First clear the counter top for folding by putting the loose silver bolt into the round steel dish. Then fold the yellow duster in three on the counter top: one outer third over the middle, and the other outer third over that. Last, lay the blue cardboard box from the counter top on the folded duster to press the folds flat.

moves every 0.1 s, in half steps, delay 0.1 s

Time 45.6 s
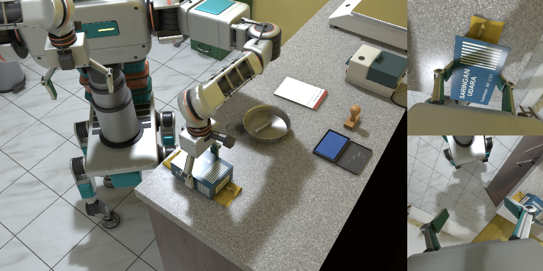C548 R407689463500600500599500513144e323631466 L488736429500600500437500423099e535678499

hold
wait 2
L498482499500502500500
L493464496
L485456485
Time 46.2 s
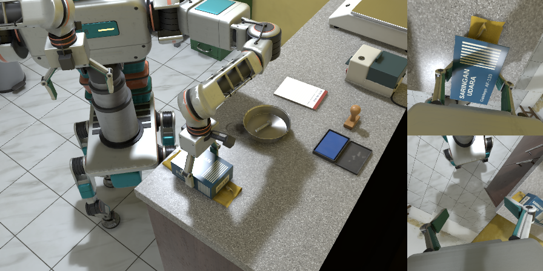C548 R407689463500600500599500513144e323631466 L488735429500600500436500423099e535678499

L479460477
L475474472
L478486473
L484494482
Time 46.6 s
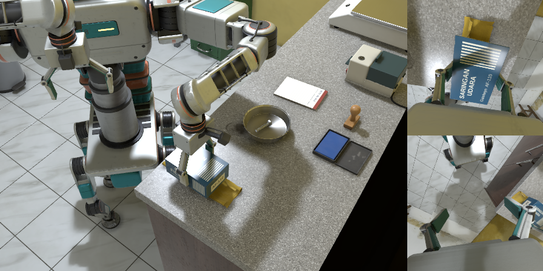C548 R407689463500600500599500513144e323631466 L484729425500600500436500423099e531674496

hold
hold
hold
L514506492
L527512484
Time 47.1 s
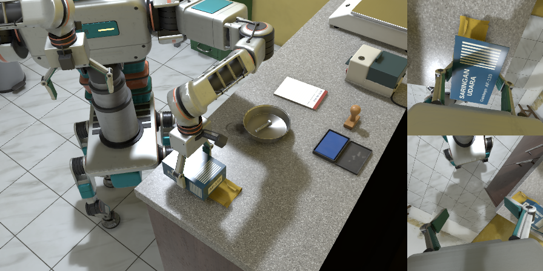C548 R407689463500600500599500513144e323631466 L483729424500600500436500423099e529673494

L537522485498498501500
L538526493
L535526505
L527522515499500498500
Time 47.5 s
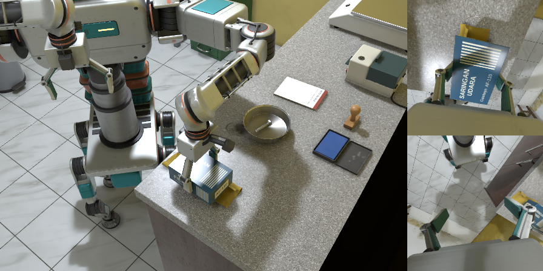C548 R407689463500600500599500513144e323631466 L488732422500600500437499423099e531675494

L519516517
L515514517
L510510512
L506508507
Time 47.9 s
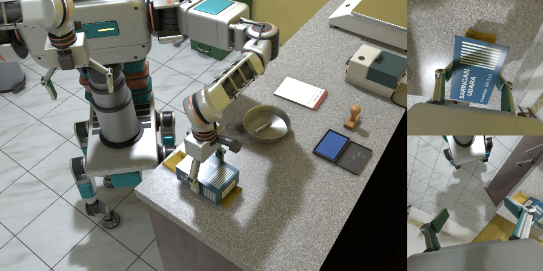C548 R407689463500600500599500513144e323631466 L492735424500600499437500423099e534677498

hold
hold
L500502500
hold
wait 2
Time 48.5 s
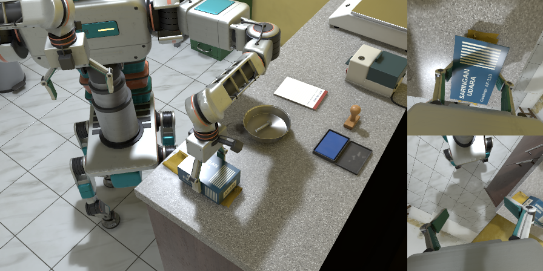C548 R407689463500600500599500513144e323631466 L493736425501600499437500423099e534677498

hold
L500500500501500502527
hold
hold
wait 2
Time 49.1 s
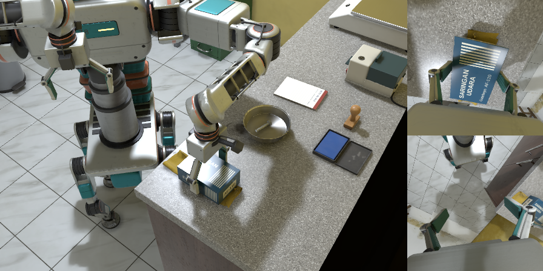C548 R407689463500600500599500513144e323631466 L493736425500600499437499423126e534678498

hold
L500496500
L499476502
L499450502
L498420509
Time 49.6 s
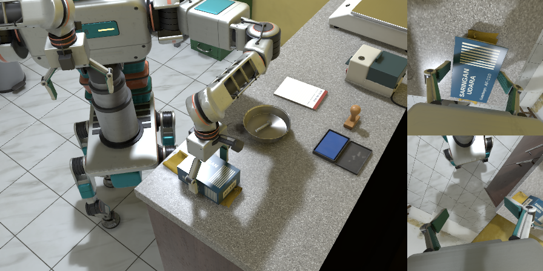C548 R407689463500600500599500513144e323631466 L493734425500600500437499423126e534677498

L498402515
L495394526
L492396538
L490402553
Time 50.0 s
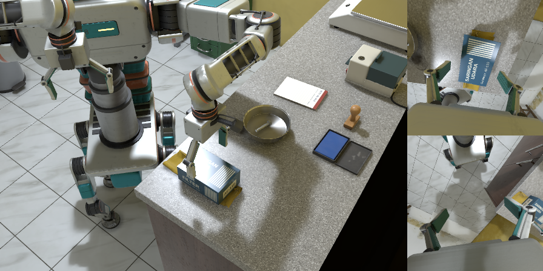C548 R407689463500600500599500513144e323631466 L492718428500600499437499423126e534669500

L486410562
L487428564
L489448557502500499500
L493470540
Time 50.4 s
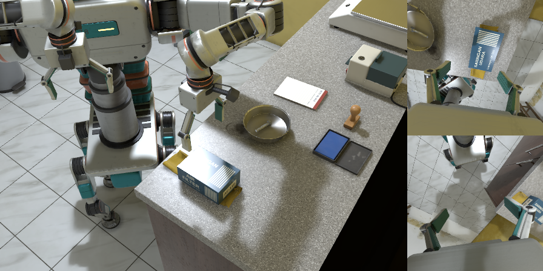C548 R407689463500600500599500513144e323631466 L490703438500600499437499423126e536661505

hold
hold
hold
hold
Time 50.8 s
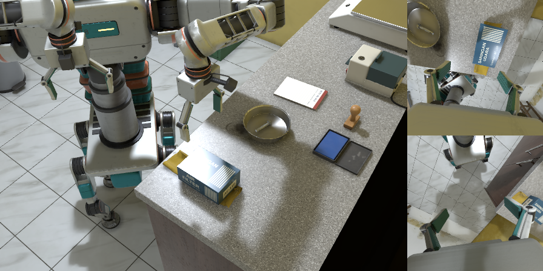C548 R407689463500600500599500513144e323631466 L489700442500600499437500423126e537659508

hold
hold
hold
hold
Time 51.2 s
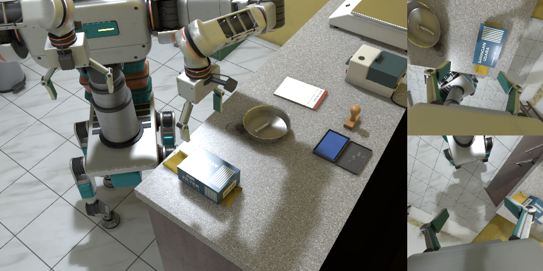C548 R407689463500600500599500513144e323631466 L489700442500600500437500423126e537659508

hold
hold
